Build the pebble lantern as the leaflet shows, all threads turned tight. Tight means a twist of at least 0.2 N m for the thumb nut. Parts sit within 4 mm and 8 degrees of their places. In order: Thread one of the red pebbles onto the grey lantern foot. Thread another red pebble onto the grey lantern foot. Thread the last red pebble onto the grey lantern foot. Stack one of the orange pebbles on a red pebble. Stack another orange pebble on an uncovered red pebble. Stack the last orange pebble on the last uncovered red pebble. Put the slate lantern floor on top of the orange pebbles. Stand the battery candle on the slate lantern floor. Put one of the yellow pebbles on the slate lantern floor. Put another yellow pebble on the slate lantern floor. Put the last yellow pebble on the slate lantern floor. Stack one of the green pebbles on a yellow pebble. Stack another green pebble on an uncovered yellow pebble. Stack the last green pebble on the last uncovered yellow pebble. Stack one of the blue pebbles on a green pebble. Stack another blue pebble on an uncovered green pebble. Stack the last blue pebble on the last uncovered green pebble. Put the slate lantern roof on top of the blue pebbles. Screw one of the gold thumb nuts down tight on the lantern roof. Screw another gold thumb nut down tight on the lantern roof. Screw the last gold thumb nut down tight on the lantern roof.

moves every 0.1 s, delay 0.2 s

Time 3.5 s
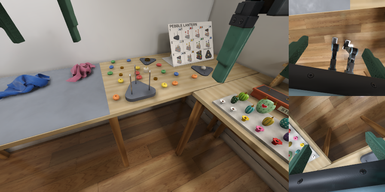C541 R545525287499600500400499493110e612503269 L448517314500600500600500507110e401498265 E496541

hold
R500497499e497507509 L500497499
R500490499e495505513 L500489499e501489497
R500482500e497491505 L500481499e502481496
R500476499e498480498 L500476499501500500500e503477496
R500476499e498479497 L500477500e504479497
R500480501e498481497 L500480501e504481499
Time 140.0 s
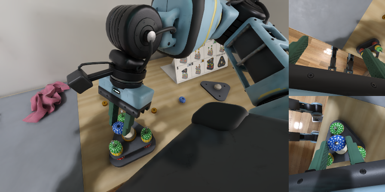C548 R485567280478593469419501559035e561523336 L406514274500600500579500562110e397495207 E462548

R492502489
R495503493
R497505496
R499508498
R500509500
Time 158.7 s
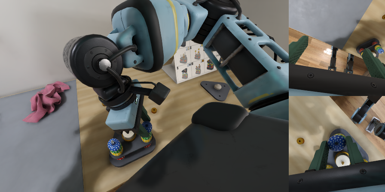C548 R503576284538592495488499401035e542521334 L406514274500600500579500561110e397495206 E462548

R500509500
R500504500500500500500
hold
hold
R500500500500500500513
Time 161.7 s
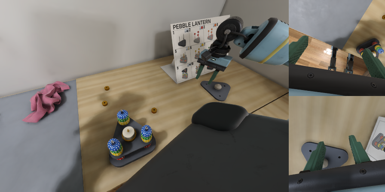C548 R579589352496600496435500576048e631546298 L406514274500600500579500562110e397495206 E462548

R542505502502521496500e509507481
R529503501501515497500e506504487
R516501501501508499500e503501493
R507501500500503499500e501503497
Re500501500
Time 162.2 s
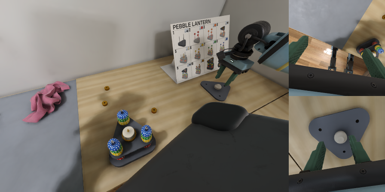C548 R599592354500600500466500594048e636550288 L406514274500600500579500562110e397495206 E462548

hold
hold
hold
R500509503
R501518506500499500500
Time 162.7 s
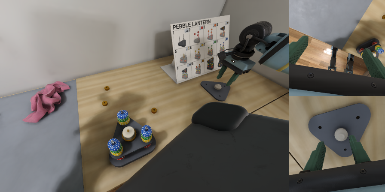C548 R599592354500600500467501594048e636550288 L406514274500600500579500562110e397495206 E462548

R501524507500498500500
R501525506500498500500
R501520503
R500514501501499500500e500503499
R500508500e500504499
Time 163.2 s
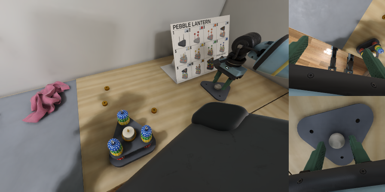C548 R600603357500600499465501594048e636549290 L406514274500600500579500561110e397495206 E462548

hold
hold
hold
R500499500500500500460
R500500500500500500460
R500500500500500500460
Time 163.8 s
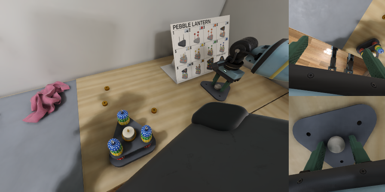C548 R599605357500600500464500593048e636550289 L406514274500600500579500562110e397495206 E462548

R500500500500500500467
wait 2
R499495500
R496486500500501500500
R485480498
R468479496500502500500
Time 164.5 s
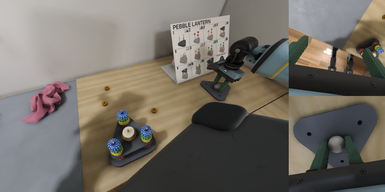C548 R599604357500600500464500593032e635550289 L406514274500600500579500562110e397495206 E462548

R456482494500504500500
R450485493500505500500
R449487490500504501500
R449487487500504501500
R451486483500505500500
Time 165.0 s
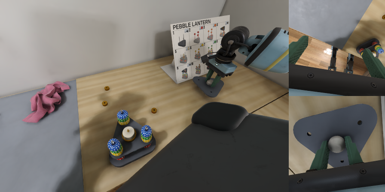C548 R579594354501600500470501595032e630545300 L406514274500600500579500562110e397495206 E462548

R453483480500505500500
R455481477500505500500
R457481474500505500500
R459481472500504501500
R459480470500504501500e476484521 Le500500501
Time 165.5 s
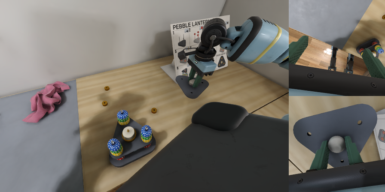C548 R553586343501600500479501598032e620540313 L406514274500600500579500562110e397495206 E462548

R460480470500505500500e472479522
R460479471500505500500
R460480470500505501500
R459480470500505501500
R460480469500505500500
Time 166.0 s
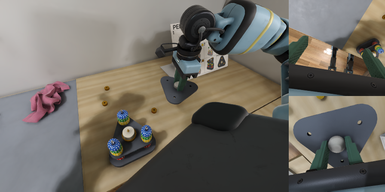C548 R530575326501600500488500599032e604530325 L406514274500600500579500562110e397495206 E462548

R460480469500505500500e455473514
R460482468500505501500e454471509
R461484465500505501500e452473506
R464488462500504501500e452477503
R466492459500504500500e450477499
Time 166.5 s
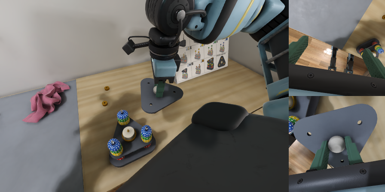C548 R508565309500600500497500600032e578516332 L406514274500600500579500562110e397495206 E462548

R469496456500505500500e449484498
R472500454500505501500e448493497
R476504454499505501500e451493493
R478505456499504501500e454490489
R482505463500503500500e461489487
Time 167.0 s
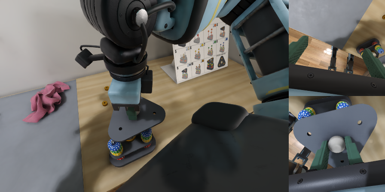C548 R491563285500600500506500600032e550508330 L406514274500600500579500562110e397495206 E462548

R488504473500502500500
R493502484499502500500
R497500494
hold
hold
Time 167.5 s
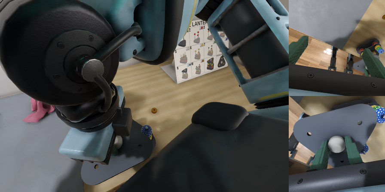C548 R484566270501600500511500599032e536504326 L406514274500600500579500562110e397495207 E462548

hold
R503499511
R506499521
R508500525500499500500
R508500524
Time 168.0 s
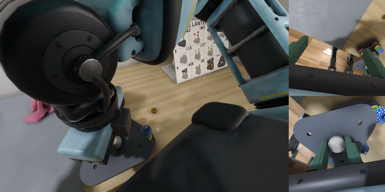C548 R485566272501600500511500599032e538505327 L406514274500600500579500562110e397495207 E462548

R506500521
R504501517
R503503511
R502505506
R501507503
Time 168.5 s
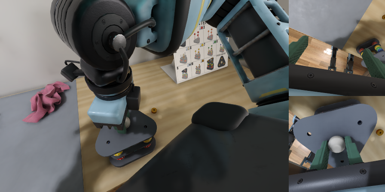C548 R488567284501600499510501599032e549510331 L406514274500600500579500561110e397495206 E462548

R500508501
R500507500
R500506499
hold
R500500500e501497499
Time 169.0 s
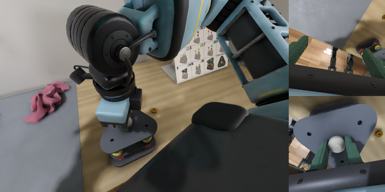C548 R489571285501600500510500599033e549513332 L406514274500600500579500562110e397495206 E462548

hold
hold
hold
R500499499
R500501499
R500503499
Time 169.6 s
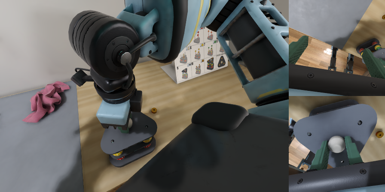C548 R489572285501600500510500599032e549512332 L406514274500600500579500562110e397495206 E462548

R500504500
R500503500
R500502500
hold
hold
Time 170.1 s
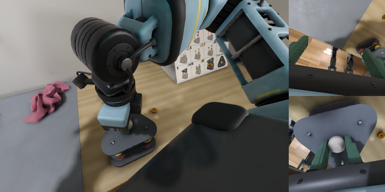C548 R488573285500600499510501599032e549513332 L406514274500600500579500561110e397495206 E462548

R500501500501500500514
hold
hold
hold
R495497500
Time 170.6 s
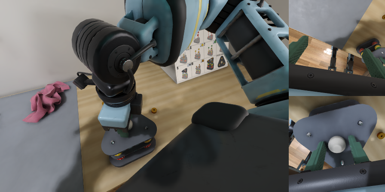C548 R489574285500600500510500599046e549513332 L406514274500600500579500561110e397495206 E462548

R487491501
R476489505500499500500
R465491509500498500500
R456498516500495500500
R450508525500492500500e469509494
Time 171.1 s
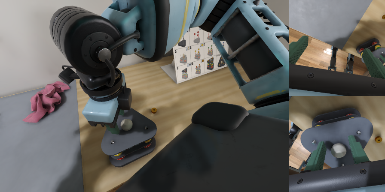C548 R478570287500600500509500600046e541512331 L406514274500600500579500562110e397495207 E462548

R452516535500490500500e473514496
R458520545500489500500e480519499
R467522553500488501500
R474522557500487501500
R480522561501487501500
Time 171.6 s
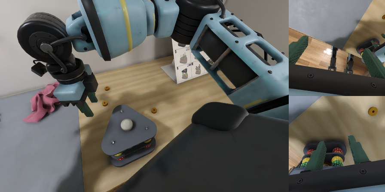C548 R455578308501600499490501599046e528521329 L406515274500600500579500562110e397495206 E462548

R486521562501488500500
R493520563501488500500
R500519563501489501500
R507518561500490501500
R513516555500491500500
